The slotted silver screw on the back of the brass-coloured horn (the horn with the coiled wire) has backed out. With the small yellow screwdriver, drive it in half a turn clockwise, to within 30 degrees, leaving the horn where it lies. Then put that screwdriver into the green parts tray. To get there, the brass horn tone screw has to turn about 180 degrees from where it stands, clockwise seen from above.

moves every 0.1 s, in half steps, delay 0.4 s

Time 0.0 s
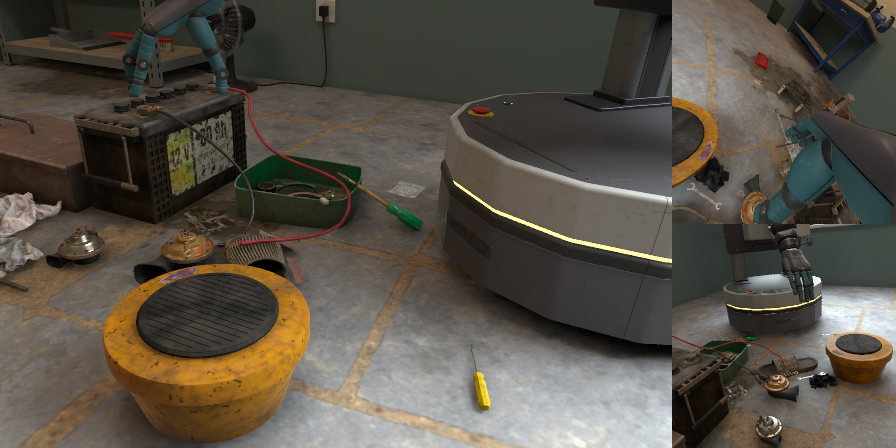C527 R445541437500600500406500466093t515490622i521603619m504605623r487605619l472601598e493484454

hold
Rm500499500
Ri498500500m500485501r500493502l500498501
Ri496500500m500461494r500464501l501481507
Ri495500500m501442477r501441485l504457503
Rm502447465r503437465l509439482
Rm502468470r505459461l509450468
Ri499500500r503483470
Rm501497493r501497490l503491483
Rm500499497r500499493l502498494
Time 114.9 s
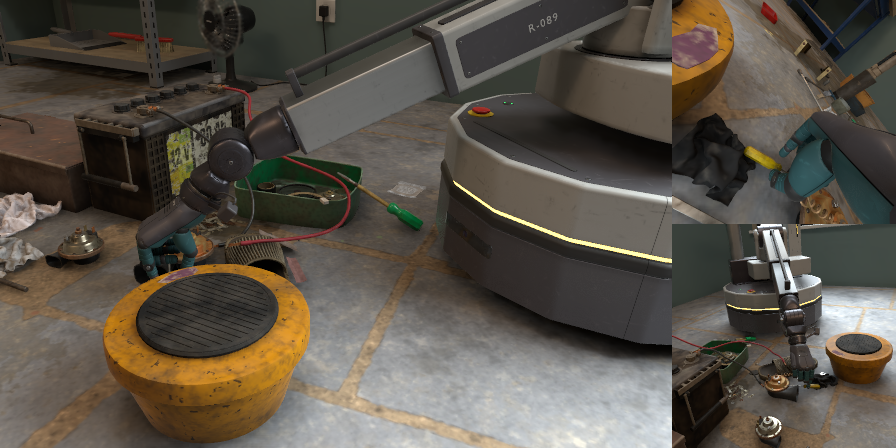C527 R433618438499600505403500474006t515530622i515566623m507536587r492531578l482532571e482558450

hold
R500502500
hold
hold
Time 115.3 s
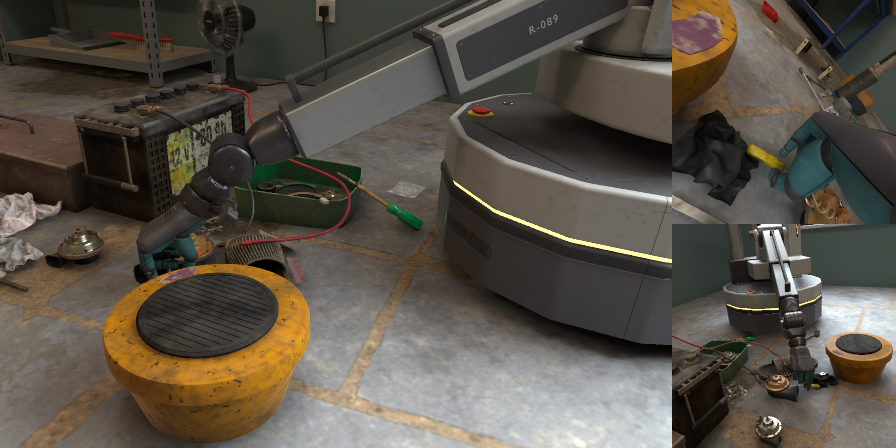C527 R433620438499600505403500474006t515530622i515566623m507536587r492531578l482532571e482560450

Rt500502500i500502500
Rt500505500i500498500
Rt500505500i500499500
Rt500505500
Rt499505500i500497500
Ri501496500
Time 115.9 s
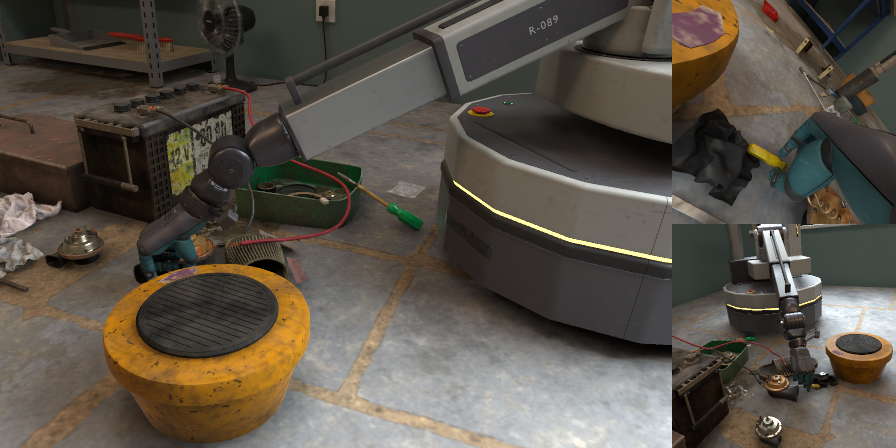C527 R433621438499600505403500474006t515530622i515567623m507536587r492531578l482532571e482560450

Rt500500499i501495499
Rt500502499i500499500
Rt501510496i501492498m500499498r500500498l500500499
Rt502519493i502485496m500498496r500499496l501499497
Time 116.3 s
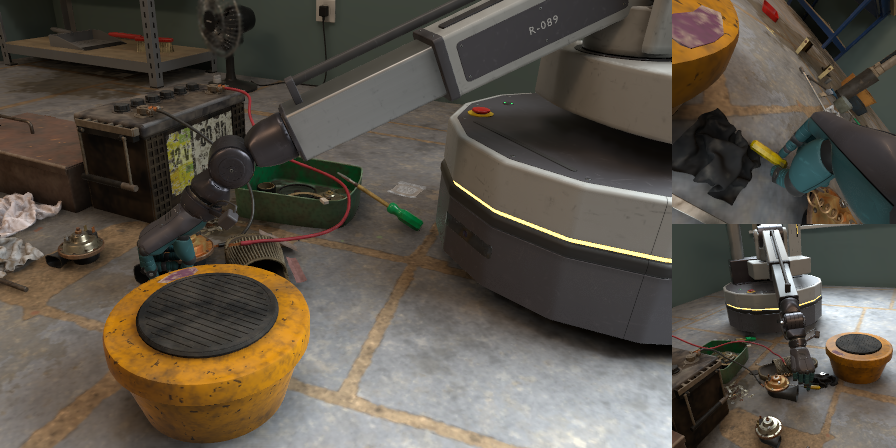C527 R433621438499600505403500474000t515536622i515564622m507536587r492531578l482532571e482560450

Rt503522491i504479494m500498496l502499496
Ri503480494m500498496r500499496l502500496
Rt502520491m500498496r500499496l502500496
Rm500498496r500499496l501499496
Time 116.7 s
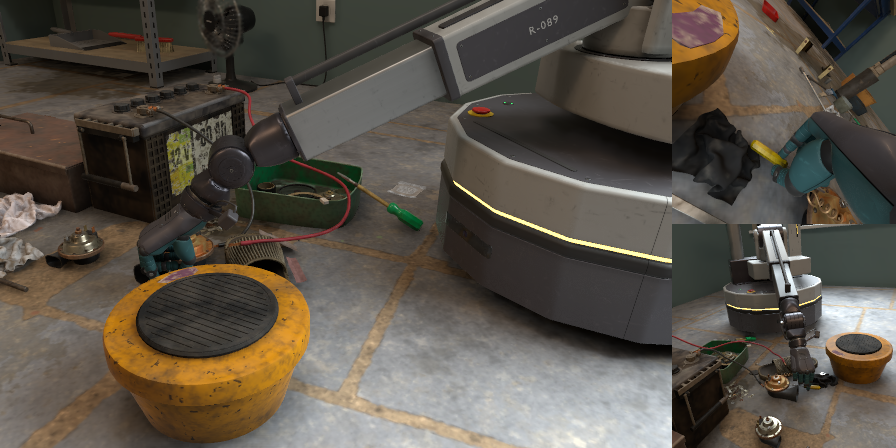C527 R433621438499600505403500474000t515537622i516562622m507536586r492531578l482532570e482560450

Ri503482494m500499496r500499496l501499496
Rm500499496r500499496l501499496
Rt504521490m500499496r500499496l501500497
R500498500m500499496r500499496l501500497
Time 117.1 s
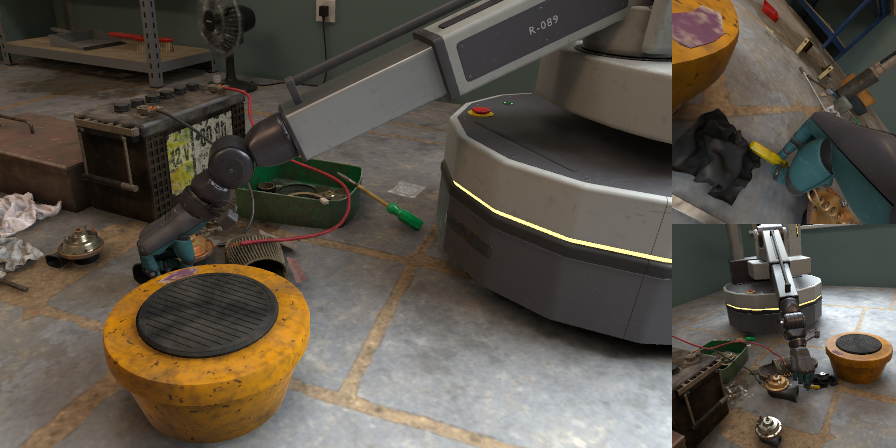C527 R433621438499600505403500474000t515537622i516560622m506534582r492530573l483531565e482560450

R500484500i503481494m500499496r500499496
R500468500m501499496r500500496l500501498
R499448498m501499496
R499432498500498500500
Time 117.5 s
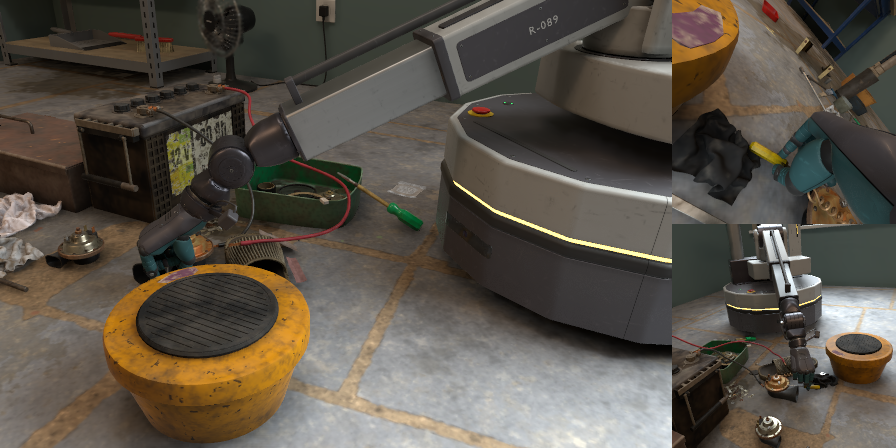C527 R433621438499600505403500474000t515538622i516561622m506533577r492529569l484530560e482560450

R502414495499494498500t503519492i503479494m500500497r499500497
R505404488496492497500
R511400474494486497500
R517408459493478495500
